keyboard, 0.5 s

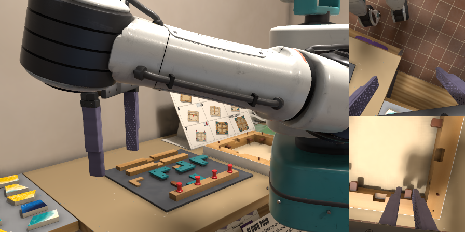R 424 399 1251, 0 100 0, 75 0 66, 24. L -111 217 620, 0 100 0, -32 0 -95, 128. Base. Camera 458, 0 23 97, 100 2 0

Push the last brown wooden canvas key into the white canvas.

R> a82 r16 s51
